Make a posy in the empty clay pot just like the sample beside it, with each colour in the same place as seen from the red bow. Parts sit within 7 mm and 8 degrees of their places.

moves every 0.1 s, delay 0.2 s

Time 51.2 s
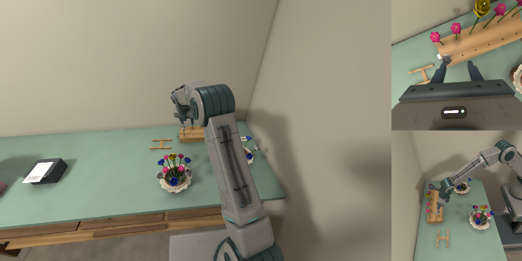C542 R488646430509594533598497482052e513553335

R496504502501499501500
hold
hold
R501500500
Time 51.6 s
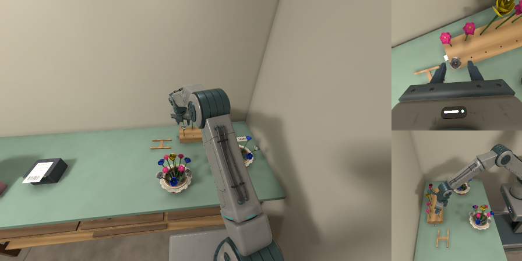C542 R484650433506594534599500484052e511558338

hold
R500502500
R499512500
R499524501
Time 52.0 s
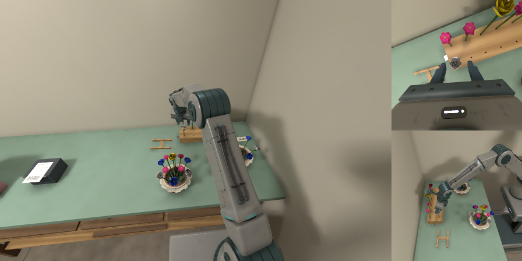C542 R484650433505594534599500485052e511557338

R500529501
R500525501
R500514500
R500505500
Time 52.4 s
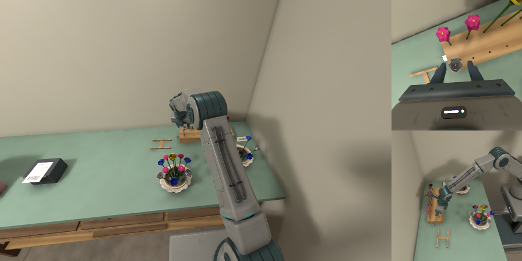C542 R484658433506594534599500485052e510561340

hold
R501500499500501500481
hold
hold
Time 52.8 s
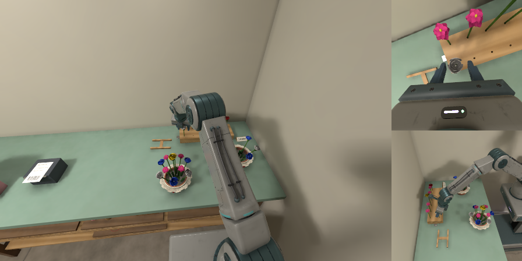C542 R483661433506594534599500485050e509562341

hold
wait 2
R500483500500500500494
R502467499500499500500
R513460496498498500500
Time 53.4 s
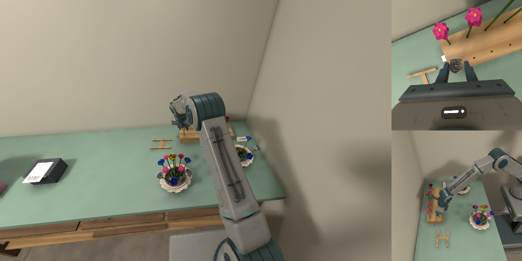C542 R484661433506594534599500484036e509562341

R528469492495497500500
R542481489493496499500e533484495
R550490486492495499500
R553495484491495499500
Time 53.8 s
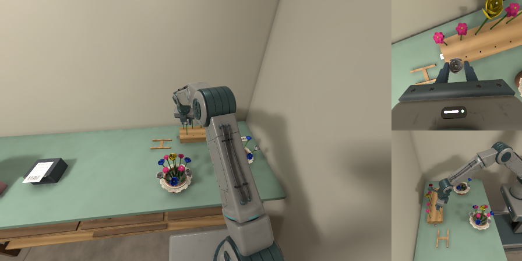C542 R491647431505595530599499487035e514555338

R553496484490495499500
R553496485490495498500
R554496485491494498500
R554495485491494498500
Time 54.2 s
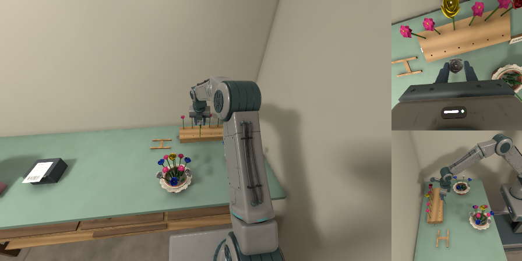C542 R511645425505598519600496494035e528550336

R554495484491495498500
R554495484490495498500
R554496484490495499500
R554495485491495499500
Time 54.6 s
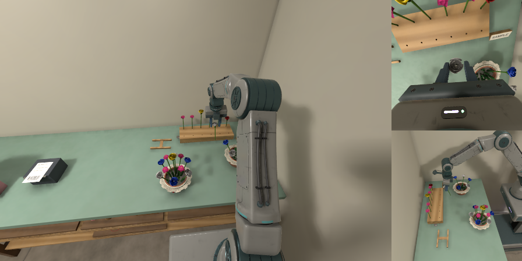C542 R533643419506600507600494502035e539548334

R551497486492495499500
R537504489494496498500
R522511493496498499500
R509510497498499499500
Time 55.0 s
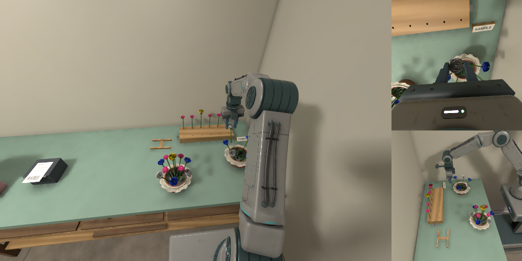C542 R554641413507600496599493511035e548548334

hold
hold
R500500500500500500500
hold
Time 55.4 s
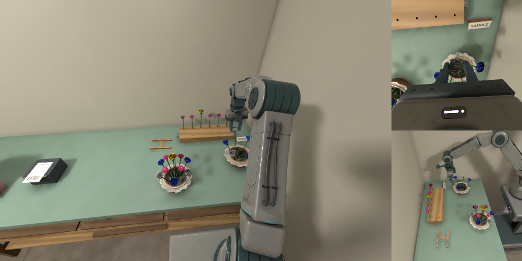C542 R557644412508599493599493512035e550550335

R500503499
R501508497
R501514495
R502517493
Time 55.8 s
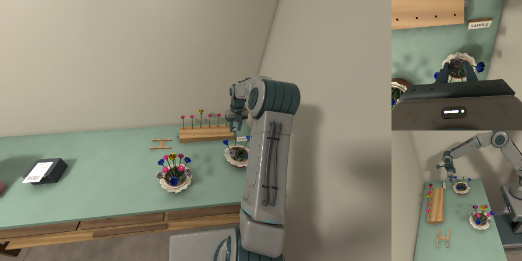C542 R557645412508599493599493512035e550550335

R502518492
R503518492
R502514494
hold
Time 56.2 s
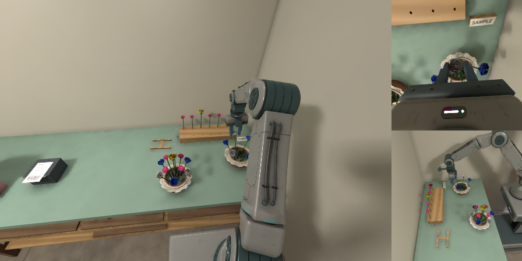C542 R558652409508599493599493512035e551550335

R500502499
hold
hold
R500502499500500500517
hold
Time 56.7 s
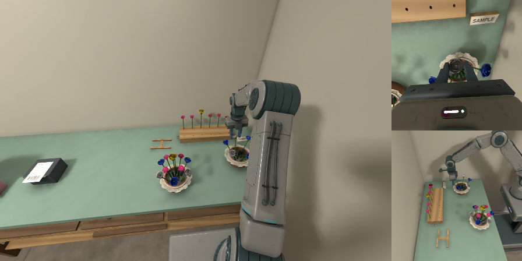C542 R559654408508599493599492512035e551550335

hold
hold
R500499500
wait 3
R498483503500501500500
R495469509502503501497
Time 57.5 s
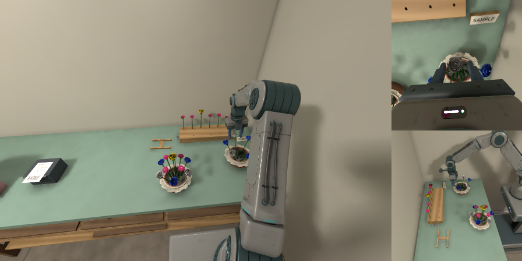C542 R559654408508599494599492512052e551550335

R489469526507508501500
R485484541511513500500
R482494552513515500500
R482494553514516500497
